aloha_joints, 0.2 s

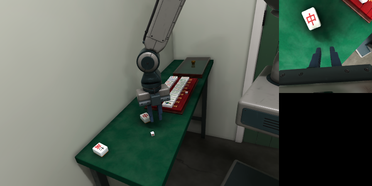R joints -46 41 -5 112 6 28 73, 408 321 57, 0 0 -100, -58 -82 0, 22. Torso joints 540. Camera 53 693 421, 68 -59 -44, -70 -70 -14
[-0.809, 0.714, -0.080, 1.946, 0.105, 0.487, 1.271, 0.20, 0.540]

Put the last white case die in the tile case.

[-0.849, 0.757, -0.068, 1.881, 0.089, 0.508, 1.267, 0.20, 0.540]
